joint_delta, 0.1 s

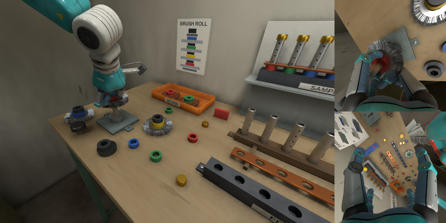R joints 131 73 -83 92 132 -114 -36, 355 -270 558, 0 0 -100, 0 100 0, 126, tips 0 -73 123, 72 0 123, 0 72 123, -72 0 123. L joints 86 69 -111 117 -122 67 -8, 439 381 103, 28 34 -90, 13 -94 -31, 0, tips 0 -23 85, 31 0 126, 0 -36 126, -19 0 91. Torso joints 542. Base. Head 28 31. Camera 156 42 308, 75 40 -52, 47 -88 0

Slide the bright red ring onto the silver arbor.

R497503499507499505501500r500500500 L455465491465457477527500t500499501i490500498m499514497r500500500 T504 B500500500 E499500
